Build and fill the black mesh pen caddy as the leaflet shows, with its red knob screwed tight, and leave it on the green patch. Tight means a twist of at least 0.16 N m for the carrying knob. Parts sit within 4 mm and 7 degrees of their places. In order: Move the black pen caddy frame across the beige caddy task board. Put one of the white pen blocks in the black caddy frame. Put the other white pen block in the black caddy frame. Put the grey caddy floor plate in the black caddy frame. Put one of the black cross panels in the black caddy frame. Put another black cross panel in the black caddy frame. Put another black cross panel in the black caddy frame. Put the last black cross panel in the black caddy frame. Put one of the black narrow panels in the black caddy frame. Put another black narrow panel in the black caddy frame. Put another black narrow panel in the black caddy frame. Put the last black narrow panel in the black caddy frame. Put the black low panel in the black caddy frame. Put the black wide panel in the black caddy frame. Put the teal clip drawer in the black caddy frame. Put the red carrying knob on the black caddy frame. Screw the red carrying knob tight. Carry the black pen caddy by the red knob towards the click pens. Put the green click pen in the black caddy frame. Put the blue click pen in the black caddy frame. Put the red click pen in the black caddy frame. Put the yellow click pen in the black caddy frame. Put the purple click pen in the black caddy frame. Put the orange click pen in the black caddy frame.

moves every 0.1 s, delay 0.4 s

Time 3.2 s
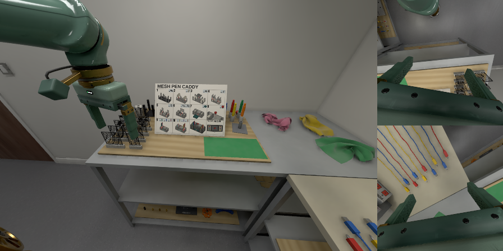C534 R631553286500600501408500539110e625526219 L449554318501600500408501539110e390493276

hold
R500496499 L500496499e497501502
R499488498e498490499 L499489498e497493500
R499479498e497482499 L499480498e501479495
R499474498501500500500e495477499 L499475498501500500500e505470492
R500474499e495475500 L500474499e506469492
R500477501e495476501 L500476501e506471494
R500483502e496480501 L500482501e504475498
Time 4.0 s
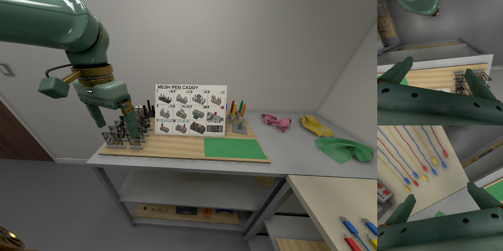C534 R631553286500600501408500539110e625527220 L449554319501600500408501539110e390495277

R500491501e498488501 L500491501499500500500e502483502
R500498500499500500500
hold
hold
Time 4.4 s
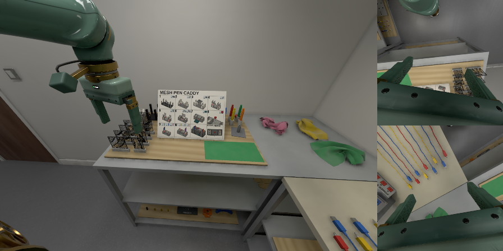C534 R633552291500600501408499539110e625525224 L451553323501600500408501539110e394490278

hold
hold
hold
R500500501501498500500
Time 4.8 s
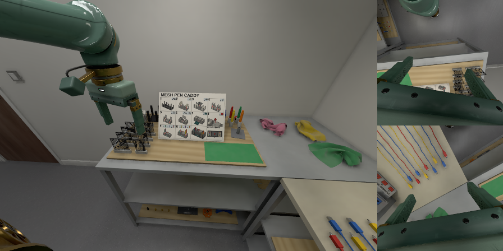C534 R633554292500600500408500539110e625526225 L452555324501600499408501539110e395490279

R500502502501496500500
R499503503502494500500
R499504504503491500500e501501498
R498505506504488500500e501500497
